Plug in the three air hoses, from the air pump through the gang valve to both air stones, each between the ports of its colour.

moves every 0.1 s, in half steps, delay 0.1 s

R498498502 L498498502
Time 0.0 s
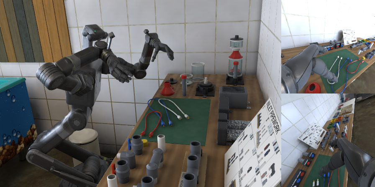C521 R482596568587549488483507402096t515488623i521606624m504606625r487607622l472604602e393588545 L522608671482567428413522543096t515512623i521394624m504394625r487393622l472396602e484647751

hold
Li501500500r500511501l500502501
Li502500500m501500500r500542494l502524507
Lm502500500r502564467l506554496
R498496504 Lr503553448l507562468
Li501500500r502525452l504540454
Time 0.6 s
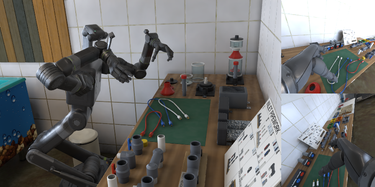C521 R482596567587549489483507402096t515488623i521606624m504606625r487607622l472604602e393589544 L522608671481567428413522543096t515512623i523395624m505394625r488435615l474421609e484647751

hold
Ll500500485
Lr500500498l501500497
L498498504500500498500r500500499l501500498
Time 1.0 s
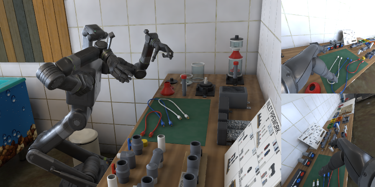C521 R482596568587549489483507402096t515488623i521606624m504606625r487607622l472604602e393588545 L522608671482567428413522543096t515512623i524395624m506394625r490460567l478461563e484647751

L498496504502500496500
L500494506504500488500l501500498
L500490506509498480500l500500498
L502488508513498472500
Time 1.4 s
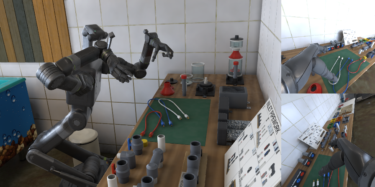C521 R482596568587549489483507402096t515488623i521606624m504606625r487607622l472604602e393588545 L522607671485570430414526544096t515512623i524395624m506394625r490460566l479461561e484647751

L504484510517498465500
L506480514521496457500e504478506
L505474516528496451500e504476506
L507468520532496443500e504470508
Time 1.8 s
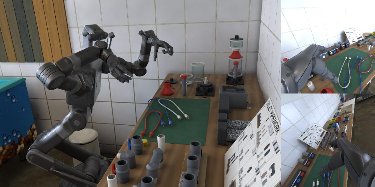C521 R482596568587549489483507402096t515488623i521606624m504606625r487607622l472604602e393588545 L525604674509581442423543547096t515512623i524395624m506394625r490460566l478461560e485642753

L507460524536494435500e502464514
L507452528542492429500e502462514
L503442532546490425500e499458516
L503430536551488420500e497456520
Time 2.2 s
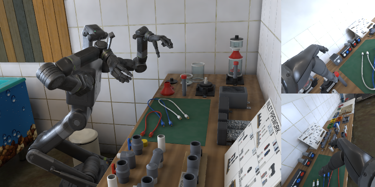C521 R482596568587549488483507402096t515488623i521606624m504606625r487607622l472604602e393588545 L528596679545581463442558557096t515512623i524395624m506394625r490460566l478461560e485637755

L505416534551486414500e495456524
L515408523541486413500e493464522
L526416505520490425500e493482520
L532434491504498438500e491498520
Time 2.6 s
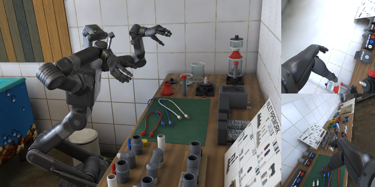C521 R482596568587549488483507402096t515488623i521606624m504606625r487607622l472604602e392588545 L533577685589544491475564572096t515512623i524395624m506394625r490460566l478461560e484627760

L530446485500504444500e494508514
L525452481502506444500e491506516
L515460476508508442500e491506516
L503466472512510440500e491504518
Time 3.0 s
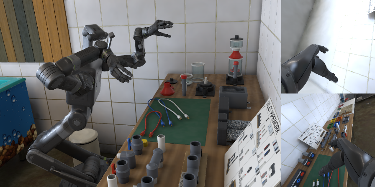C521 R482596568587549488483507402096t515488623i521606624m504606625r487607622l472604602e393588545 L538567681599513489500567574096t515512623i524395624m506394625r490460566l478461560e483628762

L493478468518514441500e491506518
L483490463524516439500e491506518
L467494459530516433500e491500516
L440492452540516423500e491488518
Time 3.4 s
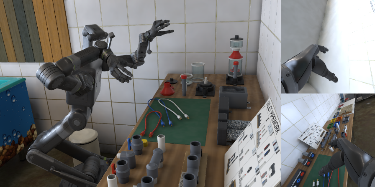C521 R482596568587549489483507402096t515488623i521606624m504606625r487607622l472604602e393588545 L536562674594474479532550581096t515512623i524395624m506394625r490460566l478461560e481629766

L410488445551514408500e489472520
L390498442557512398500
L376520440565512392500
L368550444574514386500e481438523
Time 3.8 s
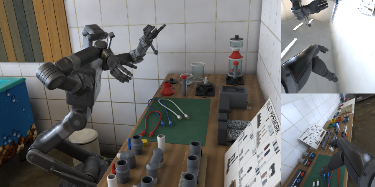C521 R482596568587549488483507402096t515488623i521606624m504606625r487607622l472604602e392588545 L517560662561434455553491584096t515512623i524395624m506394625r490460566l478461560e479624769

R498498502 L367578454582514383500e475428525
L385608472588514385500e469426527
L416626497590512389500e463426529
L453634525591508399500e461430525
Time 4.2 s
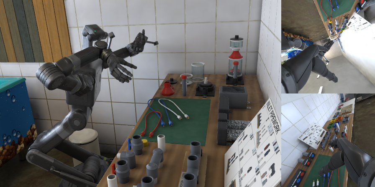C521 R482596568587549489483507402096t515488623i521606624m504606625r487607622l472604602e392588545 L491578652503447415520417553096t515512623i524395624m506394625r490460566l478461560e475611775

L486632552593506405500
L513620578593502413500
L535600599591498423500
L548578616588492429500
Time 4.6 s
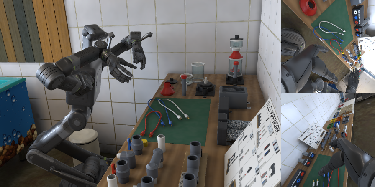C521 R482596568587549489483507402096t515488623i521606624m504606625r487607622l472604602e393588545 L489606663485512402461408495096t515512623i524395624m506394625r490460566l478461560e466599780

L554554624584488437500e453454521
L552530630578484444500e453458517
L550510632574482450500e455464517
L544492629567478456500e462474515
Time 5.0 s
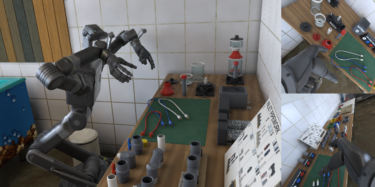C521 R482596568587549489483507402096t515488623i521606624m504606625r487607622l472604602e392588545 L500618688509564424432448448096t515512623i524395624m506394625r490460566l478461560e457591785

L534480621561478462500e464476511
L524470611555476468500e468480511
L517466603549476472500e470482509
L509462590541478475500e474486509
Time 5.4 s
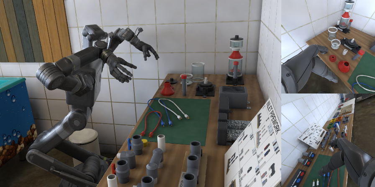C521 R482596568587549489483507402096t515488623i521606624m504606625r487607622l472604602e393589545 L508615713537583458434492426096t515512623i524395624m506394625r490460566l478461560e449587788

L504464578535480479500e476488507
L498468564527482483500
L496474550522484487500
L497478538516488491500
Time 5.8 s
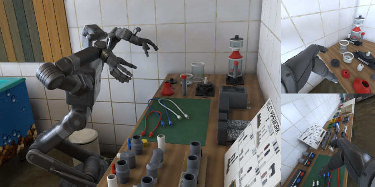C521 R482596568587549489483507402096t515488623i521606624m504606625r487607622l472604602e393588545 L509608729553583483445518419096t515512623i524395624m506394625r490460566l478461560e444585790

L497486526510492494500
L500490514506494496500
L500496506
hold
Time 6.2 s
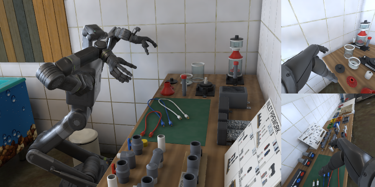C521 R482596568587549488483507402096t515488623i521606624m504606625r487607622l472604602e392588545 L509605734557582492450526417096t515512623i524395624m506394625r490460566l478461560e443584790

hold
hold
B501499498
B505496491
B512491479
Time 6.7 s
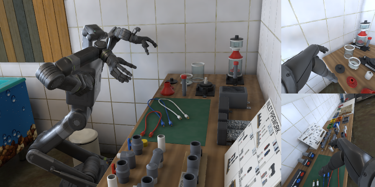C521 R481595567587549488482507402096t515488623i521606624m504606625r487607622l472604602e392588544 L509605734557582492450526417096t515512623i524395624m506394625r490460566l478461560e443584790

B520484465
B527478453
B534473442
B537470435
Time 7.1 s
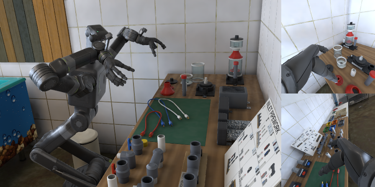C521 R478595550585549478471507405096t515488623i521606624m504606625r487607622l472604602e388588539 L525606712555582485441526424096t515512623i524395624m506394625r490460566l478461560e462584778

B539467429
B541465426
B541465426
B539466429
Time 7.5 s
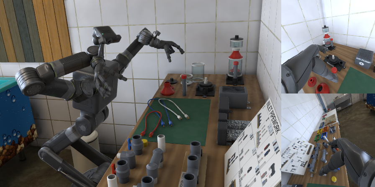C521 R466595518578549460451507413096t515488623i521606624m504606625r487607622l472604602e376588527 L547606666551582474426526438096t515512623i524395624m506394625r490460566l478461560e499584746

B537469434
B533473441
B528477450
B522482460
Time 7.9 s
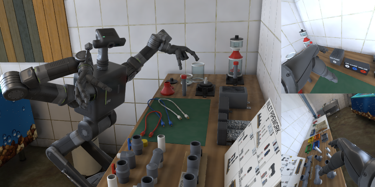C521 R450596492569549446435507424096t515488623i521606624m504606625r487607622l472604602e362589519 L558606622545582465415526454096t515512623i524395624m506394625r490460566l478461560e527584708

B515488473
L500498506 B507495487
hold
hold
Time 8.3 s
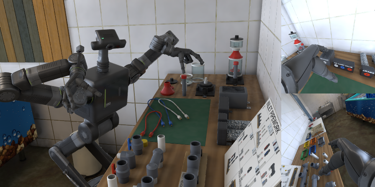C521 R442596485565549442430507429096t515488623i521606624m504606625r487607622l472604602e356588517 L559606606542582462412526460096t515512623i524395624m506394625r490460566l478461560e536584691

hold
hold
hold
hold
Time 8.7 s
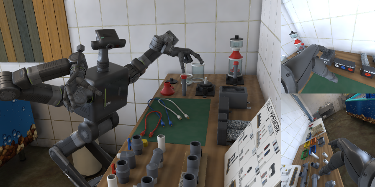C521 R442596486565549442430507429096t515488623i521606624m504606625r487607622l472604602e356588517 L559605607542582462412526460096t515512623i524395624m506394625r490460566l478461560e536584691

hold
hold
L494518500502500502500t500496501i500507501m500504500
L488540496506502506500t500491501i500513501m500509500
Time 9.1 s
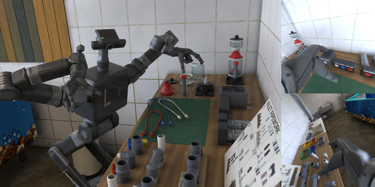C521 R442596485565549442430507429096t515488623i521606624m504606625r487607622l472604602e356588517 L559606607542582462412526460096t515512623i524395624m506394625r490460566l478461560e536584691

L480564493510502508500t500489501i500514501m500512500
L474578491514502510500t500487500i500512500m500512500
L470590491516502513500t500488500i500511500m500512500
L468594489516502515500t500487500i500511500m500512500e519504461
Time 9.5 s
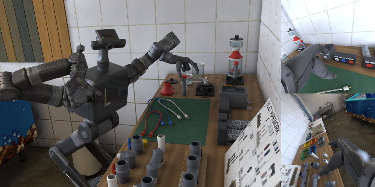C521 R442596485565549442430507429096t515488623i521606624m504606625r487607622l472604602e356588517 L555619606537587467410524463074t515498624i524411626m506407625r490460566l478461560e539585687

L466598489514504514500t500486500i500511500m500512500e511494458
L468596489514504514500t500487500i500512500m500512500e507488454
L470594491514504514500t500489500i500512500m500512500e510496448
L472590491516502515500t500491500i500506500m500512500
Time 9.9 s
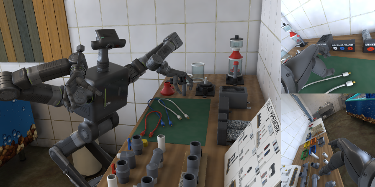C521 R442596485565549441430507429096t515488623i521606624m504606625r487607622l472604602e356588517 L548639604528593476408519467044t515483624i524426626m506422625r490460566l478461560e541584679

L476574493512502512500t500492500i500505500m500505500
L482554495508502508500t500498500m501505500
L490532498504502504500t500497500
L498518500t500492498i500505498m500506498r500500499l501500499
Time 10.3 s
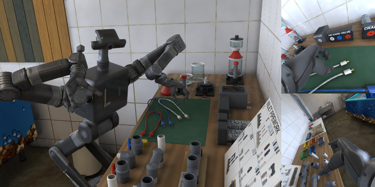C521 R443596485565549442430507429096t515488623i521606624m504606625r487607622l472604602e356588517 L543653603521596482406515469029t515476624i524432626m506431625r490460566l478461560e545587669

L502506500t500499500i500501500m500501500
Lt500500501i500499500
Lt500503501i500498501
Lr500500501
L500500502
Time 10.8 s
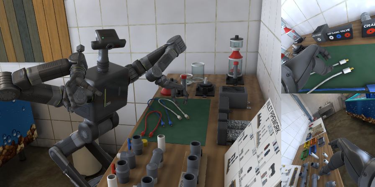C521 R442596485565549442430507429096t515488623i521606624m504606625r487607622l472604602e356588517 L543655602520596482406514470026t515474625i524433626m507433625r490460566l479461559e545588668

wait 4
L500498502
hold
hold
L508508490506500506500
L515522474512500514500
L521534463515500521500
L523538459517500521500
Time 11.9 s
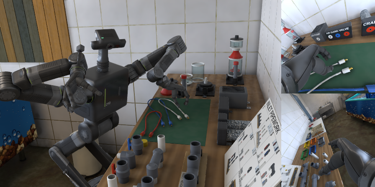C521 R442596485565549441430507429096t515488623i521606624m504606625r487607622l472604602e356588517 L544657600516598486405512470026t515474625i524433626m507433625r490460566l479461559e546589665

L519538467513500516500
L513536478510500510500
L506530492504500506500
L502524498t500497500i500503500m500503500
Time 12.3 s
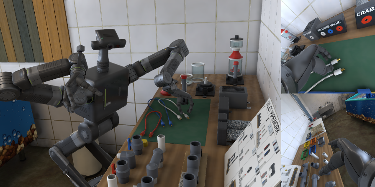C521 R443596485565549442430507429096t515488623i521606624m504606625r487607622l472604602e356588517 L547665594505600496404503471026t515474625i524433626m507433625r490460566l479461559e548592658

L500516502t500494500i500506500m500505500
Lm500505500
Lt500495500i500506500m500505500
Lt500495500i500506500m500505500
